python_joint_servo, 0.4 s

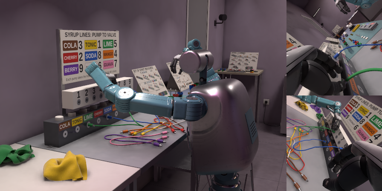R joints 106 74 -30 94 121 -105 -14, 423 -372 288, 9 17 -98, 58 79 19, 25, tips 15 27 125, 24 66 125, 6 67 125. L joints 110 23 -61 54 123 -77 -56, 649 66 213, 10 -42 -90, -1 91 -42, 18, tips 17 -30 124, 25 -63 125, 7 -64 125. Torso joints 150. Base. Camera -337 1628 520, 44 -88 -18, -89 -45 0
right.servo_j([1.847, 1.293, -0.522, 1.642, 2.105, -1.829, -0.244])
right.gripper.move(0.025)
right.move_thumb(0.015, 0.027, 0.125)
right.move_index(0.024, 0.066, 0.125)
right.move_middle(0.006, 0.067, 0.125)
left.servo_j([1.928, 0.405, -1.066, 0.940, 2.153, -1.341, -0.972])
left.gripper.move(0.018)
left.move_thumb(0.017, -0.030, 0.124)
left.move_index(0.025, -0.063, 0.125)
left.move_middle(0.007, -0.064, 0.125)
torso.move(0.150)
base.move(0.000, 0.000, 0.000)

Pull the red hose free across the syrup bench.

right.servo_j([1.842, 1.294, -0.522, 1.644, 2.105, -1.826, -0.246])
right.move_thumb(0.015, 0.026, 0.124)
left.servo_j([1.975, 0.663, -1.089, 1.315, 2.146, -1.281, -0.686])
left.gripper.move(0.025)
left.move_thumb(0.015, -0.027, 0.124)
left.move_index(0.024, -0.068, 0.125)
left.move_middle(0.006, -0.067, 0.125)
